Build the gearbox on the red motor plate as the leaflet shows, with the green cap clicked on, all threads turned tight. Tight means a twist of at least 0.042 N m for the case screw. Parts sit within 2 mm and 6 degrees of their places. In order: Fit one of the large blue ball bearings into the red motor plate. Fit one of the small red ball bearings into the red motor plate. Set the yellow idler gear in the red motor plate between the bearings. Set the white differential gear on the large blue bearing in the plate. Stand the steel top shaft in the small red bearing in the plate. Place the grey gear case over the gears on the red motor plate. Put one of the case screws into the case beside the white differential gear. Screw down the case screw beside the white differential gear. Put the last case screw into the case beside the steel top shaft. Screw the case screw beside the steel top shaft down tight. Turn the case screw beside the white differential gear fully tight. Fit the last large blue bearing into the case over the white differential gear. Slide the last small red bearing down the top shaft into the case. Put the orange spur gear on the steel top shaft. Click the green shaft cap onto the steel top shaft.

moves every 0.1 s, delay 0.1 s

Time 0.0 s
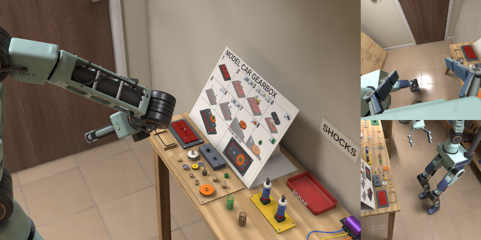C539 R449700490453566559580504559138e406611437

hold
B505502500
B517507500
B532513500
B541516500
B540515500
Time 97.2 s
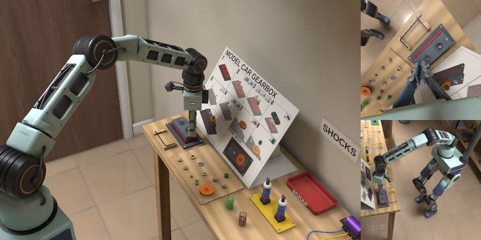C539 R503765565500600500527500596005e437659520

R499500498499555500500
R498500498500554500500
R498500499500554499500e487506510
R498500499499555500500
R498500500499554500500
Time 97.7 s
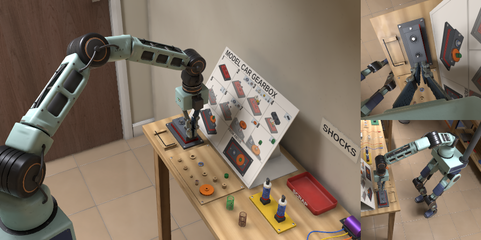C539 R502765564500600500596500527005e431662524

R498500500500554500500
R498500501500555499500
R498500501499552500500
R499500501500531500500
R500500500500511500500
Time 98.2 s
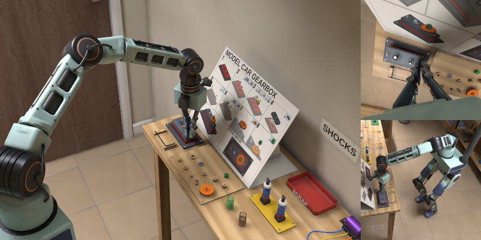C539 R501765564500600499577499436005e427665528

hold
hold
R500499499500495500510
R500497499500488500505
R501496499500474500500e501496498
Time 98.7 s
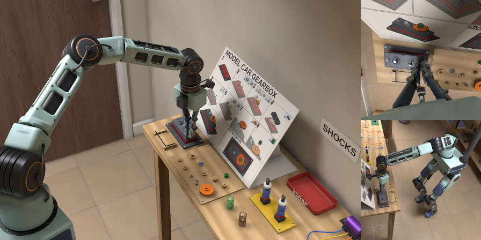C539 R501765564500600499578499437009e427664527

R502497500500460500500
R502497501500450500500
R502497502500445500500
R501498503500442500500
R500500504500447500500
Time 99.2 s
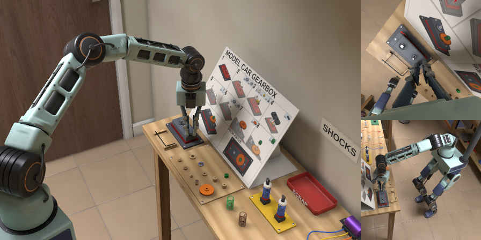C539 R502763565500600499598500517011e431661524

R500499502500467500500
hold
R500500500500498500500
hold
hold
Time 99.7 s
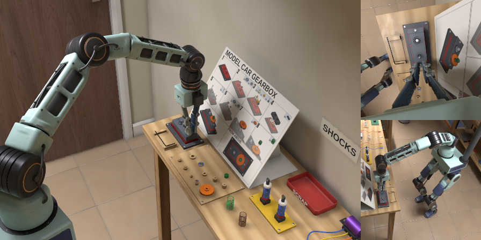C539 R502763566500600499583500555011e432660523

R500501500500481500489
R500502500500461500500
R500501499500451500500e507496495
R499500500500446501500
R500500500500444501500
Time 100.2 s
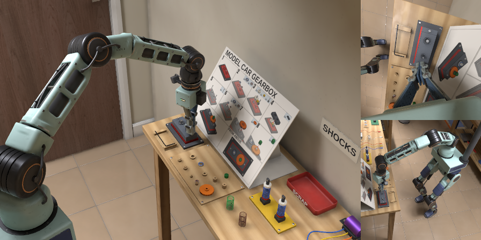C539 R502763565500600499539501592000e435658520

R501500500500442500500
R500500500500442500500
R499500500500443500500
R500500500500443500500
R500500500500442501500
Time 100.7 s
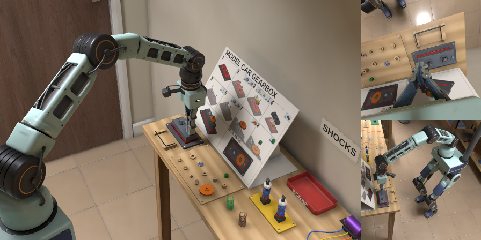C539 R502764566501600499436501577000e441655514

R500499500500443501500
R500500500500442500500e508498492
R500500500500443500500
R500501500500443500500
R501500500500444500500
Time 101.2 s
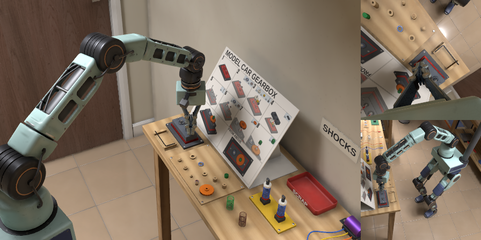C539 R502764566500600499405500470000e447654509

R500500500500443501500
R500500500500443501500
R500501499500442500500
R499500500500443500500
R499500500500444500500
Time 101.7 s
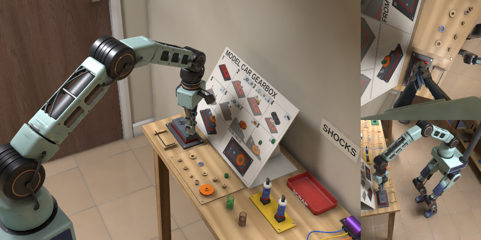C539 R501764566500600499471499404000e453654504

R500501500500447500500
R500502500500457500500
R500504500500484501500
R500506500500514501500e497502505
R500506499500537500500
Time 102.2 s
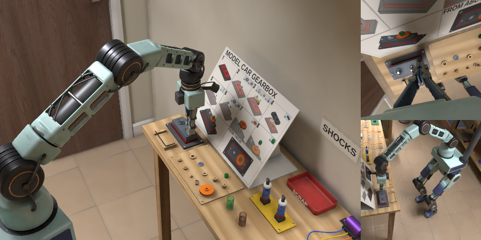C539 R501764566500600499534499406000e456656502

R500507500500552500500
R500507500500558500500
R500506500499559500500
R500506500499559500500
R500506500499559500500
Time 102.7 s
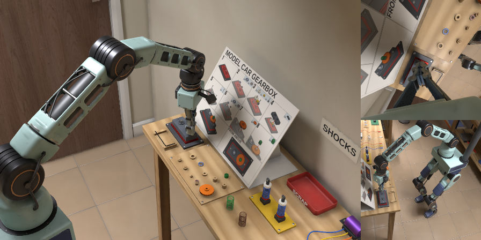C539 R501764566500600499434499425000e450654507

R500506500500560500500
R500506500500560500500
R500506500499559500500e486504514
R500506500499559500500
R500506499499559500500
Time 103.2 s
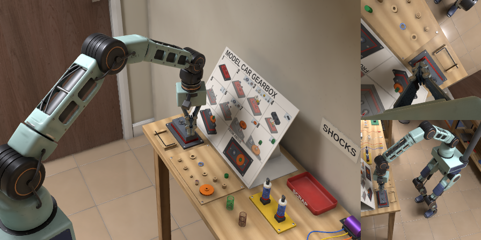C539 R501764566500600500401500513000e444655512

R500506499500560500500
R500506499500560500500
R500506500499559500500
R500506500499559500500
R500506499499559500500
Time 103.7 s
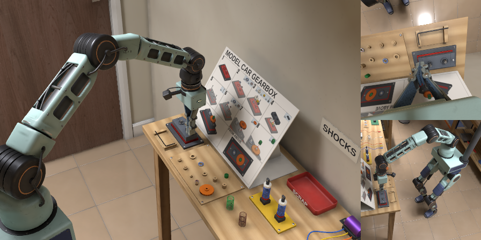C539 R502764566500600499467501594000e438657517

R500506499500559500500e488508512
R500506499500560500500e488510513
R500506499499560500500
R500506500499560500500
R500506500499560500500
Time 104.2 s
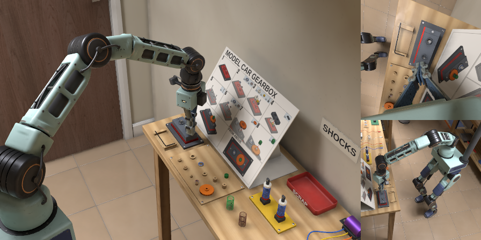C539 R502764566500600499568500573000e433660523

R500506499500559500500
R500506499500559500500
R500506500499560500500
R500506500499559500500
R500506500499555500500e491513510
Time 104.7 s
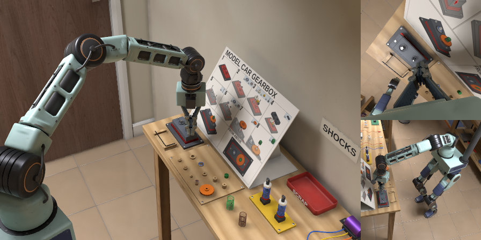C539 R502764565500600499597500474000e429664526

R500506500500536500500
R500506500499514500500
hold
hold
R500502500500493500500
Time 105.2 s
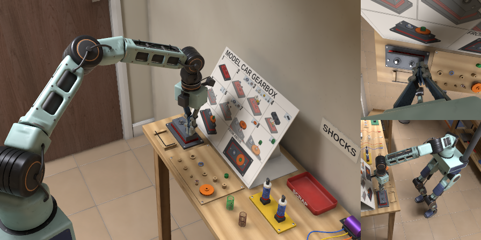C539 R502764565500600499578499437000e427666528

R500498500500483500500
R500498500500466500500
R501498500500450500500
R501499500500442500500
R500499501500440501500
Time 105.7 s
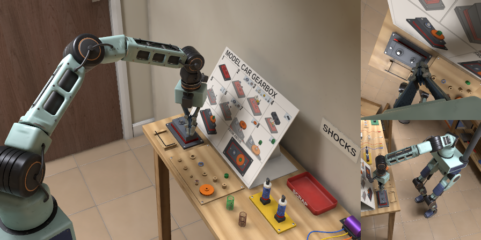C539 R502764565501600499600499492000e430662525

R500499500500441501500e507493492
R500500500501440500500
R499500501501440500500
R500500500500441500500
R501500500500441500500
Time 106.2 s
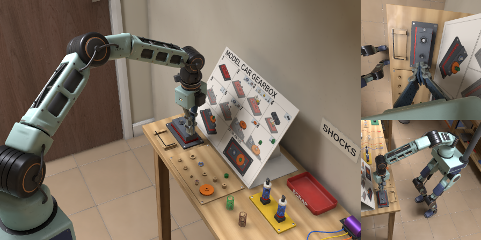C539 R502764566500600499551500586000e435658520

R500500500500440500500
R500500500500441500500
R500500500500441500500e509497493
R500500500500442500500
R500500500500440500500
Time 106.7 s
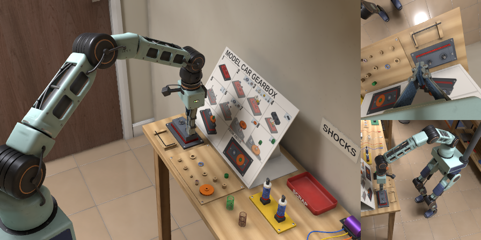C539 R502764565500600499445501583000e440655516

R500500500500440500500
R500500500500440500500
R500500500499440500500
R500500499499441500500
R500501500500441501500
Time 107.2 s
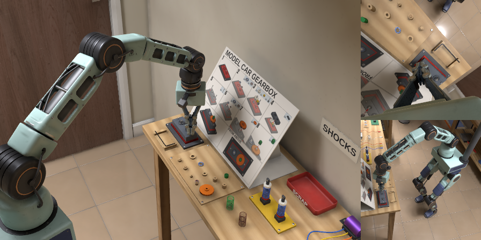C539 R502764566500600499401500486000e446654510

R500501500500441501500
R500501500500441500500
R500500500500441500500e508500492
R500500500500440500500
R500500500500442501500
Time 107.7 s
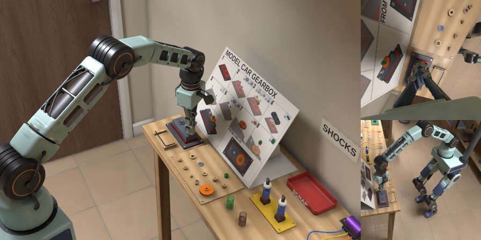C539 R502764566500600499481499402000e452654505

R500501500500447501500
R500502500500457500500
R499504500500483500500
R499506499500513500500
R500506499500537500500
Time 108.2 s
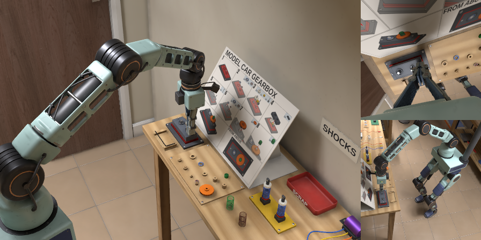C539 R501764566500600499535499406000e455655502

R500506499500552500500
R500506499500558500500
R500506499500560500500
R500506499499559500500e487502514
R500506500499560501500e487503515
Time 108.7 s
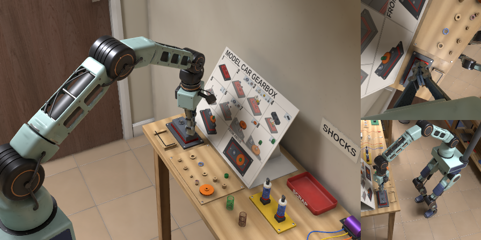C539 R501764566500600500442500418000e450654507

R500506500499559500500
R500506500499559500500
R500506500500560500500
R500506500500560500500
R500506500499559500500
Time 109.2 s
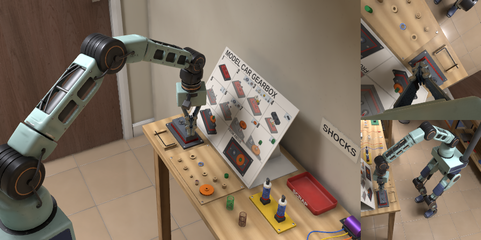C539 R501764566500600500401500514000e444655512

R500506500499559500500
R500506500500560500500
R500506500500559500500
R500506500499560500500e487509513
R500506500499558500500e487510513
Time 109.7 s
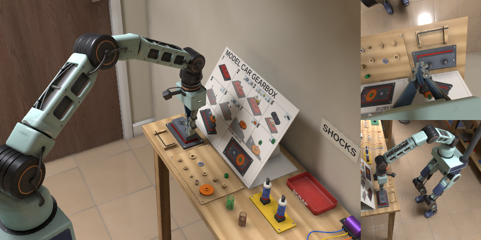C539 R502764566500600500466500594000e438657518

R500506500500559500500e488509512
R500506499500559500500e490508511
R500506500499561500500
R500506500499559500500
R500506499499560500500
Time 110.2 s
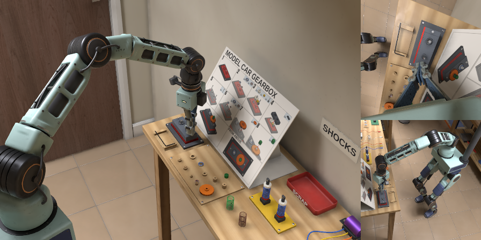C539 R502764566500600499576500565000e433661523

R500506499500559500500
R500506499499560500500
R500506499499559500500
R500506499499560500500e490513510
R500506499499556500500e491514510
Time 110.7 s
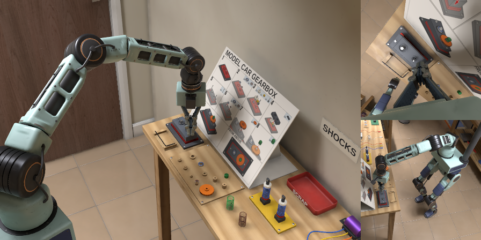C539 R502764566500600500596500474000e428665527

R500506499499535500500
R500506499499513500500
hold
hold
R500502500500493500500
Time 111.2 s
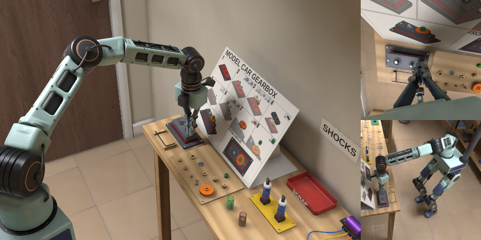C539 R502764566500600499577499436000e427667528

R500498500500482500500
R500498500500465500500
R500498500500450500500
R501499500500442500500
R500499501500440500500
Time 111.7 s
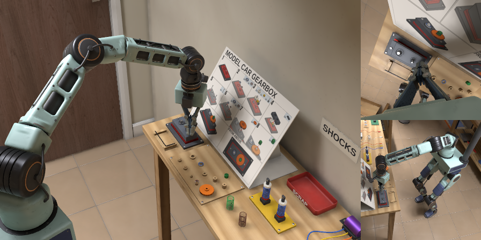C539 R502764565500600499600499492000e430663525

R500499500500441500500
R500500500500441500500e506493493
R500500500500440501500
R500501500500440501500
R501500500500441500500
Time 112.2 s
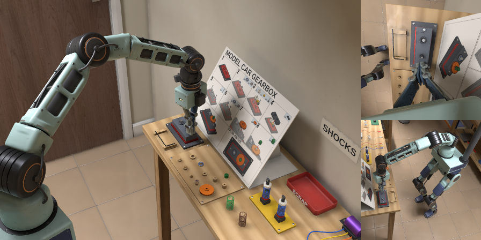C539 R502764566500600499550501586000e435659521

R500500500500441500500
R499500500500440500500
R500500500500441500500
R500500500500441501500
R500500500500440501500e509498492
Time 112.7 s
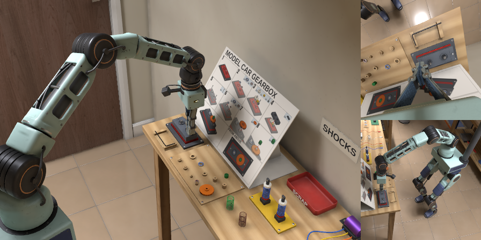C539 R501764566500600499445501583000e440656515

R500500500500440500500
R500500500500440500500
R500500500500440500500
R500500500500441500500
R500500500500441501500
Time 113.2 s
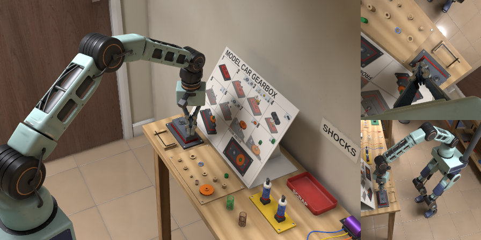C539 R502764566500600499401500486000e446654510

R500500500500441501500
R500501500500440500500
R500500500500441500500
R500500500500441500500
R500501499500442500500
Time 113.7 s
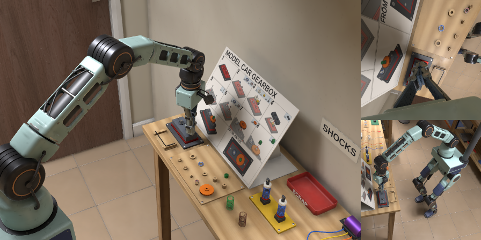C539 R502764566500600499470499405000e452654505

R500501500500446500500e508502493
R500502500500456501500
R499505500500483501500
R500506499500513500500
R500506499500538500500
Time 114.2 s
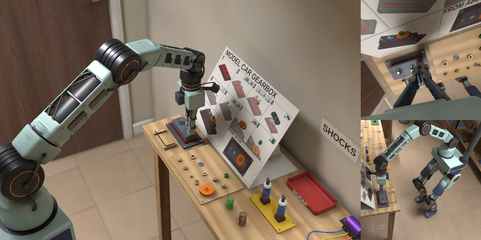C539 R501764566500600499530499404000e455655503

R500507499500552500500
R500507499500558500500
R500507499499559500500
R500506500499559500500
R500506499499559500500
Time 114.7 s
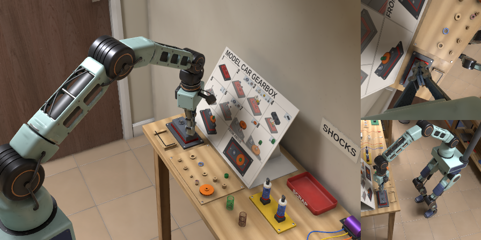C539 R501765566500600500442500418000e450654507

R500506499500560500500e487502514
R500506499500559500500
R500506499499560500500
R500506499499559501500
R500506499499560501500
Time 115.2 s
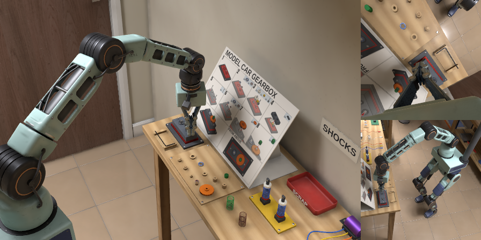C539 R501765566500600500401500513000e443655513

R500506499499560500500
R500506499499560500500
R500506499500560500500
R500506499500559500500e487507513
R500506499499560500500
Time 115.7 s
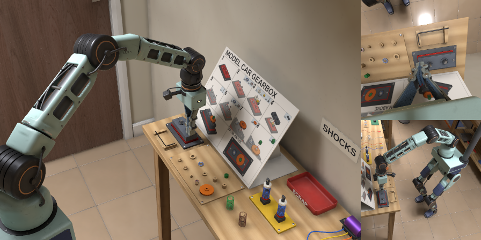C539 R502764566500600500467500594000e438657518

R500506500499559500500
R500506500499560500500
R500506499499559500500
R500506499499560500500
R500506499500559500500
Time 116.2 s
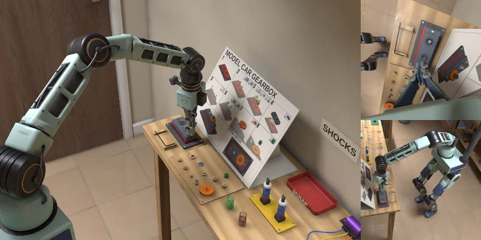C539 R502764565500600499568500573000e433661523

R500506500500559500500
R500506500499560500500e490513511
R500506500499559500500e490514511
R500506500499560500500e491512509
R500506500500555500500e492511508
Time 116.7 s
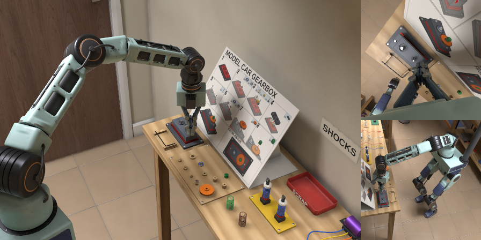C539 R502764565500600499596500473000e428665527

R500506500500535500500
R500506500499514500500
hold
hold
R500502500500493500500
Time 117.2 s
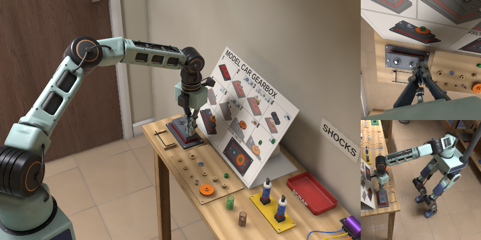C539 R502764565500600499577499437000e427667529

R500498500500483500500
R500498500500467500500
R501498500500452500500
R501499500500445500500
R500499501500443500500
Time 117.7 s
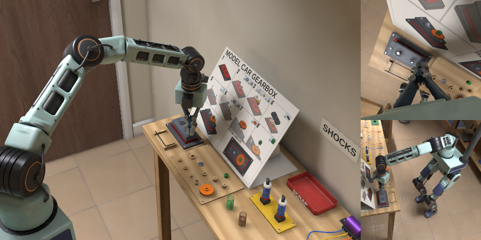C539 R502764565500600499599500490000e430663526

R500499501500443500500
R500500500500444500500e507493494
R500500499500444501500
R500500500500444501500
R501500500501443500500
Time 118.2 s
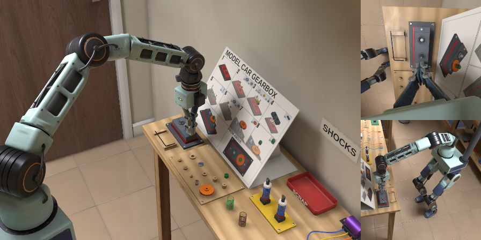C539 R502764565500600499557501582000e434659522

R500500500501444500500
R499500500500443500500
R500500500499443500500e507497493
R500500501500444500500
R500500500500444501500
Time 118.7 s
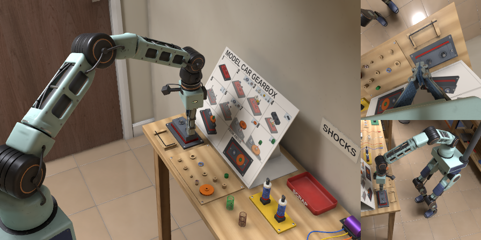C539 R502764566500600499455501589000e439656517

R500500499500444501500
R500500500500445500500
R500500500500443500500
R500500500500444500500
R500501500500444500500
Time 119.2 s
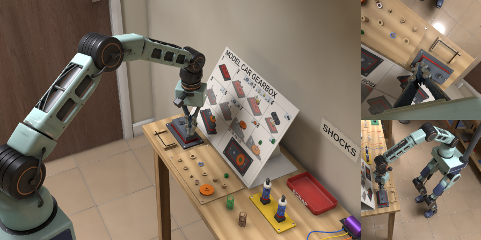C539 R502764566500600499400500504000e445654511

R500501500500445500500e508499493
R500501500500448501500
R500502500500457501500
R500505500500484500500
R499506500500513500500
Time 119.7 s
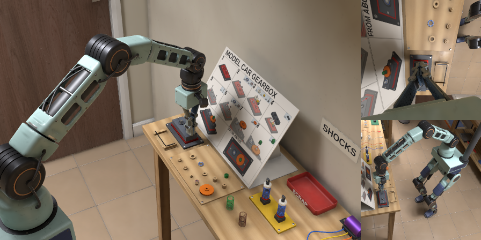C539 R502765566500600499434499425000e449654508

R499506500500536500500
R499506500500549500500
R499506500500555500500
R499506500500556500500
R500506500499557500500
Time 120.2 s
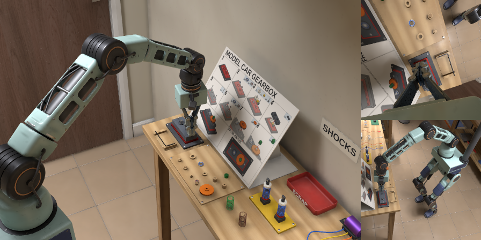C539 R502765565500600500400500490000e445654512

R500506500499557500500e488507514
R500506500500557500500e488507514
R500506500500557500500
R500506500500556500500
R500506500499557500500
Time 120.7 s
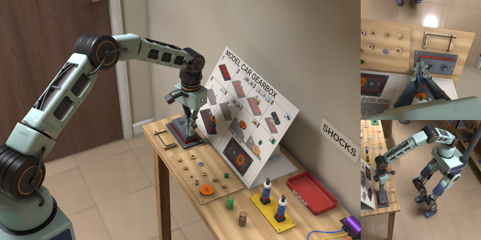C539 R501765565500600500441500581000e439656517

R501506500499556500500
R501506500500557500500
R501506500500557500500
R501506500499556500500
R501506499499557500500e489511512
